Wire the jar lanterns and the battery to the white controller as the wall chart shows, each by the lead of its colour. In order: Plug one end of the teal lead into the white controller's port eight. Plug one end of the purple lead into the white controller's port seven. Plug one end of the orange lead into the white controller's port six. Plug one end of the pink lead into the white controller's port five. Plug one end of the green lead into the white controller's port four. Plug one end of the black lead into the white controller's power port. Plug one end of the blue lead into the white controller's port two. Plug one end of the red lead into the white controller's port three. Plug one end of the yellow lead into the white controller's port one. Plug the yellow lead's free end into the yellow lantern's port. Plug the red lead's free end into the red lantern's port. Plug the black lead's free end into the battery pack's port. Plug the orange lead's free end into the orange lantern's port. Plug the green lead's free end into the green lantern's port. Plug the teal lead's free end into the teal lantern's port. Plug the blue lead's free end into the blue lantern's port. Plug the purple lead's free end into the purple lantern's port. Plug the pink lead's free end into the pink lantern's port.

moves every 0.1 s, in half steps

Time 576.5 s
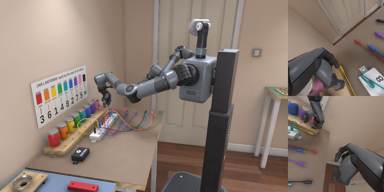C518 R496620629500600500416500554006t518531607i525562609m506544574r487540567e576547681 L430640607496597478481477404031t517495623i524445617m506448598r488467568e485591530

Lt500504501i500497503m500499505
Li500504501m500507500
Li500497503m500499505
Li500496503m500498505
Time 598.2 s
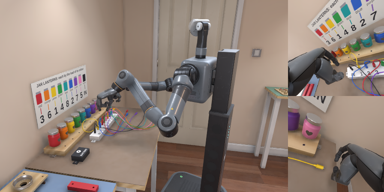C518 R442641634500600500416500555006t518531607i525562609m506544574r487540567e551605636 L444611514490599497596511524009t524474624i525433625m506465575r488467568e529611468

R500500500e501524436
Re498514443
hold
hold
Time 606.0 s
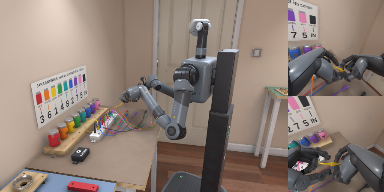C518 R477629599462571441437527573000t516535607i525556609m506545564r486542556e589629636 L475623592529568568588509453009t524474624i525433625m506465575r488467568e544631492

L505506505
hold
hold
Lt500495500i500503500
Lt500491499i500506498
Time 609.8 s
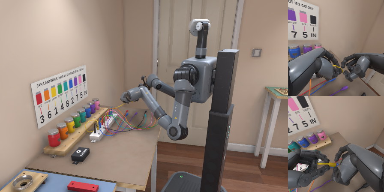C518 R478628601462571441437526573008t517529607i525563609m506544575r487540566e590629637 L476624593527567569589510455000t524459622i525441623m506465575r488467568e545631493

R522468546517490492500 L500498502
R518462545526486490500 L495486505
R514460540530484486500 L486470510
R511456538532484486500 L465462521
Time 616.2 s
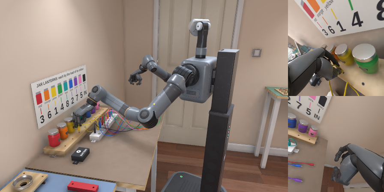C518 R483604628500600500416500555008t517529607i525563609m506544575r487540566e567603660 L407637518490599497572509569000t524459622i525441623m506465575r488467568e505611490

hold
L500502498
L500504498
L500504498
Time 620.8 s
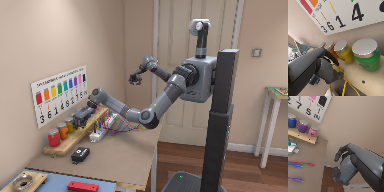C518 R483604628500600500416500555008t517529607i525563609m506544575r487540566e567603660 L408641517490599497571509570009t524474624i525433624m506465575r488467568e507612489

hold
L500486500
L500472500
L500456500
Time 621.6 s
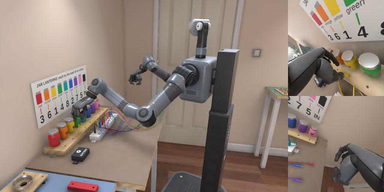C518 R483604628500600500416500555008t517529607i525563609m506544575r487540566e567603660 L408625517490599497571509570009t524475624i525434625m506465575r488467568e503609490

L500460500
L500478500
hold
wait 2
R500490500e500492500 L502492500e500492498
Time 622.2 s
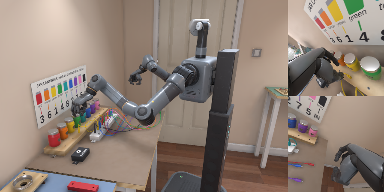C518 R483604628500600500416500555008t517529607i525563609m506544575r487540566e567603660 L407621517490599497571509570009t524475624i525434625m506465575r488467568e501607489

R500476500e500478500 L502476500e500478498
R500460500e498464500 L500460500e500464500
R502450500e496456499 L500450500e498456500
R502448500e496454499 L500448500e498456500
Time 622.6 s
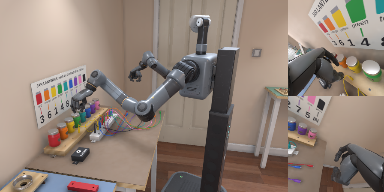C518 R483596628500600500416500555008t517529607i525563609m506544575r487540566e566596660 L407613517490599497571509570009t524475624i525434625m506465575r488467568e501600489

R500456500e498458500 L500454500e500458500
R500460500e500460500 L500460500e502460500
R500462500e502460500 L502462500e502460498
R500458500e500458500 L502458500e502458500
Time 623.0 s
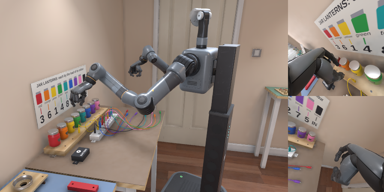C518 R483587628500600500416500555008t517529607i525563609m506544575r487540566e566587659 L407604517490599497571509570009t524475624i525434625m506465575r488467568e501591489

R500460500e502458500 L500460500e502458500
R500470500e506460501 L500468500e504460499
R500486500
hold
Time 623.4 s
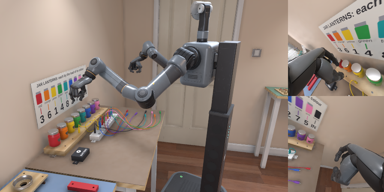C518 R483580628500600500416500555008t517529607i525563609m506544575r487540566e567580660 L408597517490599497571509570009t524475624i525434625m506465575r488467568e502583489

hold
L498496500
hold
R502500500t500501500i500499500 L504498501500502500500
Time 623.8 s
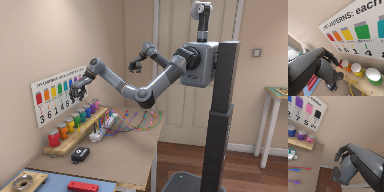C518 R482580628500600500416500555008t517529607i525563609m506544575r487540566e567580660 L407597517490599497571509570009t524475624i525434625m506465575r488467568e501583489

R496522499i500498499 L527502498500510500500
R488550498i500499500 L555506496498522500500
R480574495t500501500i500498499 L576516495496530499500
R477586495i500500501 L584526494496534499500
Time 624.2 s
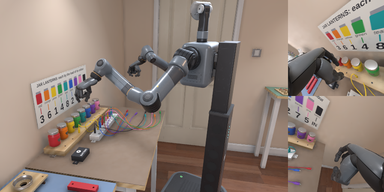C518 R480590628500600500416500555006t518530607i525562609m506544575r487540566e569583659 L417599516490599497580510559009t524475624i525434625m506465575r488467568e510587482

R472592496 L584536494496536499500e588512436
R472594496i500501500 L581540495496536499500e590504438
R472596496 L574538494496532497500
R474594496 L563532495498528498500
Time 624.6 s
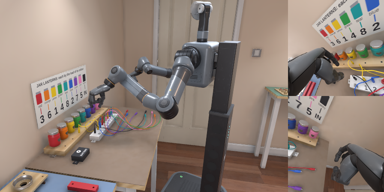C518 R474610627501600500416501555005t518531607i525562609m506544575r487540566e571587656 L435607515489599497593511536009t524475624i525434625m506465575r488467568e529588469

R476594497e506514487 L549522497498522500500
R480594497e504512486 L537516497498516500500
R484584498e504514486 L520508499
R488574498e504514486 L508504499500502498500
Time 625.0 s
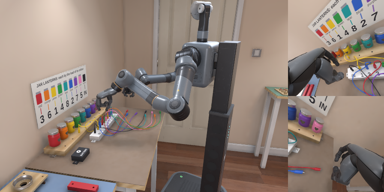C518 R469629626501600500416500555006t518531607i525562609m506544575r487540566e572590653 L443610514489599497596511524009t524475624i525434625m506465575r488467568e539587464

R492558499
R496546497
R500530498
R502518500
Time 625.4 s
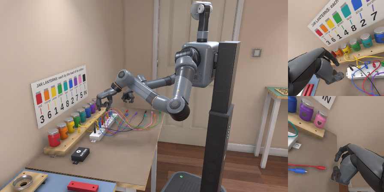C518 R468639626500600500416500555006t518531607i525562609m506544575r487540566e572592650 L443610514490599497596511524009t524475624i525434625m506465575r488467568e539588464

hold
hold
hold
hold
R497518493
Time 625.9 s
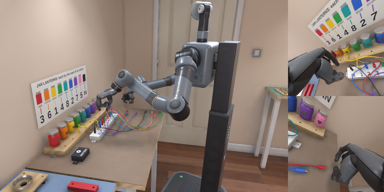C518 R468641626500600500416500555006t518531607i525562609m506544575r487540566e573592650 L443610514490599497596511524009t524475624i525434625m506465575r488467568e539588464

R492538485
R492546483500498500500
R492544485
R495536489
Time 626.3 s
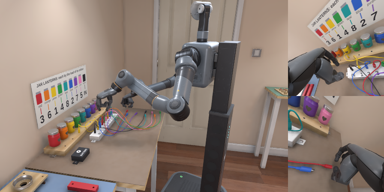C518 R467650623500600500416500554006t518531607i525562609m506544575r487540566e571594646 L443610514490599497596511524009t524475624i525434625m506465575r488467568e539588464

R499528494
R500520498
R500516500
R502514500
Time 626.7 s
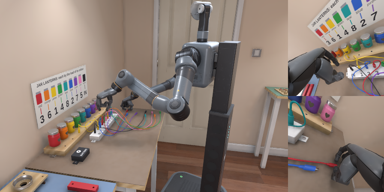C518 R466655622500600500416500554006t518531607i525562609m506544575r487540566e571595644 L443610514490599497596511524009t524475624i525434625m506465575r488467568e539588464

R502512500
R500508500
R500506500e495496503
Ri500500501e497496504
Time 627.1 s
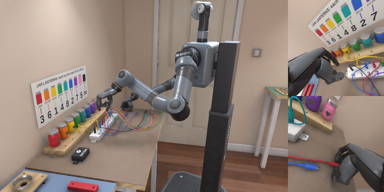C518 R466656622500600500416500554005t517531607i525562608m506544575r487540566e571594644 L443610514489599497596511524009t524475624i525434625m506465575r488467568e539588464

Rt500499501
hold
hold
Rt500502501i500498501
Rt500504501i500496501
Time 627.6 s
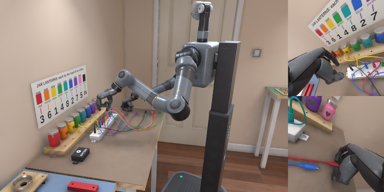C518 R466656622500600500416500554005t517531607i525561609m506544575r487540566e570594644 L443610514490599497596511524009t524475624i525434625m506465575r488467568e539587464

R502504502i500495500
R502504502t500504500i500495500
Rt500499500i500499500
Rt500501498i500498498m500500499r500500499
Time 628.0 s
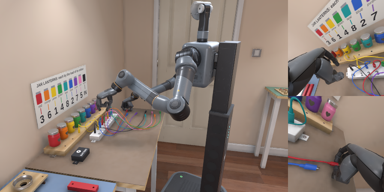C518 R466656622500600500416500554000t517534608i525558609m506544575r487540566e571594644 L443610514490599498596511524009t524475624i525434625m506465575r488467568e539587464

Rt501503498i500497497m500500497r500500497
Ri500497498
Ri500496499m500500497r500500497
Rt500504499m500500497r500500497
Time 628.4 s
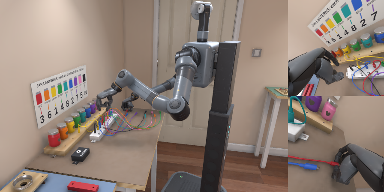C518 R466656622500600500416500554000t518534606i525557608m506544572r487540564e571594644 L443610514490599497596511524009t524475624i525434625m506465575r488467568e539587464

Rm500500497
Rm500500497r500500497
hold
Rm500500497r500501497
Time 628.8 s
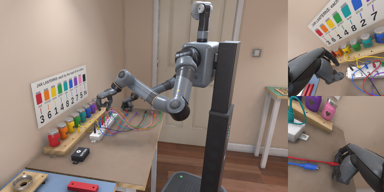C518 R466656622500600500416500554000t517534607i525557608m506544568r487540560e571594644 L443610514490599497596511524009t524475624i525434625m506465575r488467568e539587464

hold
hold
R500484500t501506498i499495498m500500497r500501499 L497494522506506499500
R500464498t501507497i499494497 L496490546512514498500
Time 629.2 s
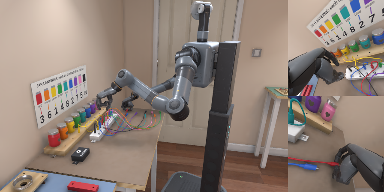C518 R467654622500600500416500554000t517534607i525556608m506544565r487541558e571594644 L443609517490599501597510521009t524475624i525434625m506465575r488467568e539588465

R501440496m500501498r500501499 L498488568519520497500
R503426492498502502500t502507498i500493497m500501499r500501499 L503486581523522495500
R505432491487506506500 L510488586525524495500e483510518
R507446491477512509500 L516492589527526496500e488510516
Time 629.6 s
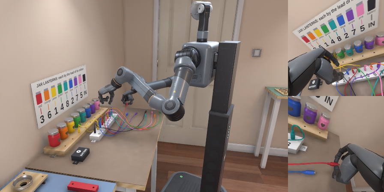C518 R467640620497600493418501557000t517535607i525556609m506545564r486543557e572593647 L444607535495598519600504506009t524475624i525434625m506465575r488467568e534590468

R510456487470516510500 L522496590527526496500
R510460483468516512500e528512504 L524498588527526496500
R516466476468516514500e532516501 L526502589527526496500
R518472470468516514500 L528504587527526496500
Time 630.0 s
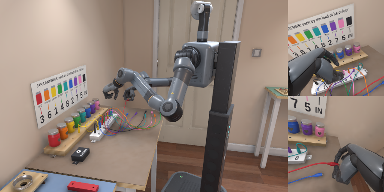C518 R470632615485595471425508565000t517535607i525556609m506545564r486543557e578596648 L449607556503593538599502487009t524475624i525434625m506465575r488467568e533593473

R519480464468516512500 L532506585527524496500
R519486462468516512500 L537510584527524496500
R520492460468516512500 L539514584527526494500
R522496461470516514500 L539518582527526496500
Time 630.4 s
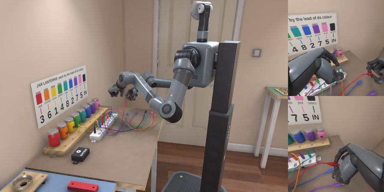C518 R474629606473584452432518571000t517535607i525556609m506545564r486543557e587602643 L458609575515583553595503469009t524475624i525434625m506465575r488467568e533597478

R522502461472514512500 L544524577525526495500
R519504464474512510500 L547528569525524495500
R514502474479510507500 L543530555523520495500
R508502483487506504500 L537532540519516497500
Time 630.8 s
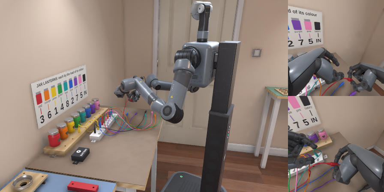C518 R477629599463572442436526573000t517535607i525556609m506545564r486543557e595607637 L467614589527572563589507454009t524475624i525434625m506465575r488467568e535601482

R503500490493502503500 L535538525510510497500
L534540515
L529534506
L521526497
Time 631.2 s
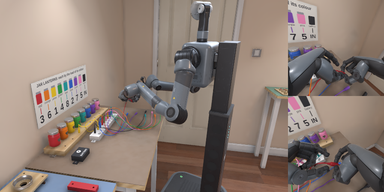C518 R477629599462571441436527573000t517535607i525556609m506545564r486543557e596607636 L474622592530570565587507452009t524475624i525434625m506465575r488467568e540602483

L511514495
L503506496
hold
hold
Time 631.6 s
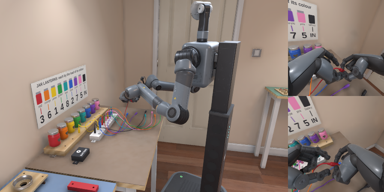C518 R477629599462571441436527572000t517535607i525556609m506545564r486543557e596607636 L475623591530570565587507452009t524475624i525434625m506465575r488467568e542602482

L500500500
hold
R500500500
hold
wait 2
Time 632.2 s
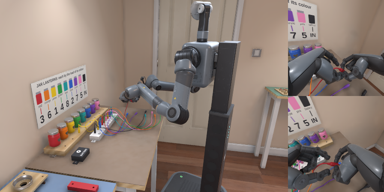C518 R477629599462571441436527572000t517535607i525556609m506545564r486543557e596607636 L475623591530570565587507452009t524475624i525434625m506465575r488467568e542602482

L505504505504498501500
L511508508508496501500
L509506505508496503500
hold
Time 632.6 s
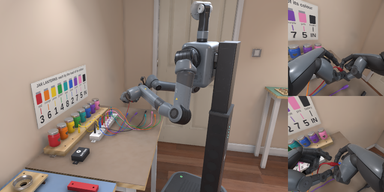C518 R477629599462571441436527572000t516535607i525556609m506545564r486543557e596607636 L476624592527568568588510454008t524474624i525434625m506465575r488467568e545603483

L502502502500500500500
hold
Li500501500
R500500500500502500500 L502500500t499494500i499506498
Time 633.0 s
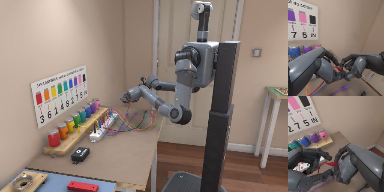C518 R477629599462571441436527572000t516535607i525556609m506545564r486543557e597607636 L476624592528568568588510454008t524474624i525434625m506465575r488467568e545603483

Rt503507496 Lt500491499
Lt500491499i499506499
Lt501490498i499506498
Lt501491498
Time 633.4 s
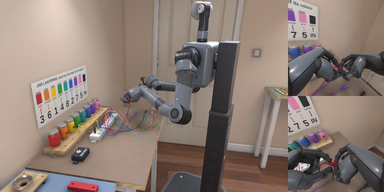C518 R477629599461571441437526573000t517535607i525556609m506545564r486543557e597607636 L476624592528568568588510454000t524464623i525440623m506465575r488467568e545603483

Lt501491498i499506498
Lt501491498i499506498
Lt501491497
Lt501489496
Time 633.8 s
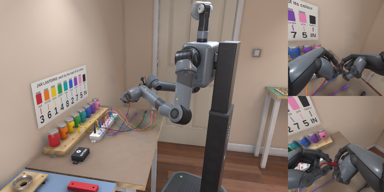C518 R477629599461571441437526573000t517535607i525556609m506545564r486543557e597607636 L476624592528568568588510454000t524459622i525441623m506465575r488467568e545603483

Lt501488495
Lt501488495
Lt501488495
Rt502507497
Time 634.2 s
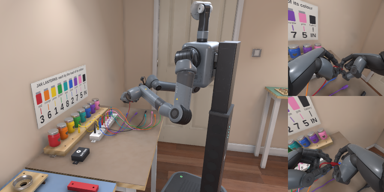C518 R477629599462571441437526573000t517535607i525556609m506545564r486543557e596607636 L476624592528568568588510454000t524458622i525440623m506465575r488467568e546603483

Rt501503499i500497498
Rt500499500i500499500
Ri500501500
Rt500498500i500502500
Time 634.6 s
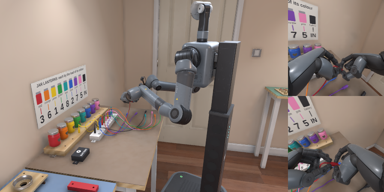C518 R477629599462571441437526573001t517533607i525557609m506545564r486543557e596607636 L476624592528568568588510454000t524457621i525440623m506465575r488467568e546603483

Rt500498500i500502500
Rt500497500i500503500
Rt500496500i500504500
Rt500498500i500504500m500500502r500499502
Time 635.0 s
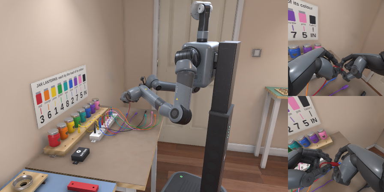C518 R477629599462571441437527573005t517531607i525560609m506545564r486543557e596607636 L476624592528568568588510454000t524457621i525439623m506465575r488467568e546603483

Rm500499505r500499505
Rm500498507r500499505
Rt501500501m500499508r500499505
Rm500500506r500499505
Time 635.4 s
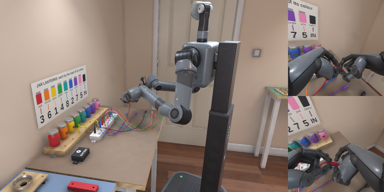C518 R477629599462571441437527573007t517530607i525563609m506543570r487541562e596607636 L476624592528568568588510454000t524457621i525439623m506465575r488467568e546603483

Rm500501504r500499505
hold
R507496509m500500501e506496513
R517492523
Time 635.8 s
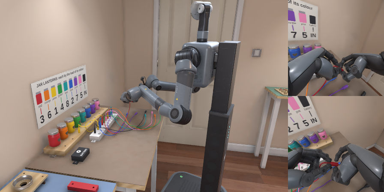C518 R478629599462571441437526573007t517530608i525563609m506544574r487540567e597607637 L476624592528568568588510454000t524457621i525439623m506465575r488467568e546603483

R527488536507496497500
R534486543515492494500
R536486546523488491500 L495494491498496500500
R537490542530484488500 L485488478494490499500
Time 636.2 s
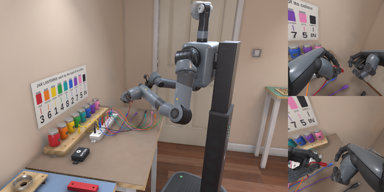C518 R485626608467578447434521572007t517530608i525563609m506544575r487540567e601605644 L476624592527568568589510455000t524457621i525439623m506465575r488467568e546603483

R539494538532484486500 L473482460490486497500
R541498536532484486500e506476543 L461478444486480496500
R542504532532484486500e508476542 L453478431482476497500
R544512529530484486500 L448480422480472497500
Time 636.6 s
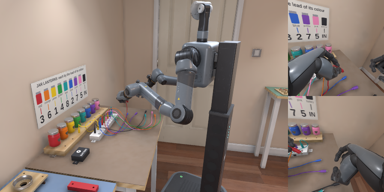C518 R494626617481591464427511568007t517530608i525563609m506544575r487540567e603600653 L468620580519574564594504467000t524457621i525439623m506465575r488467568e547602481

R541524522530484486500 L445482417480472495500
R538534516532484486500 L443484417480472495500
R531542510532484486500 L441486417478470497500
R522548505530484488500 L441490417478470497500
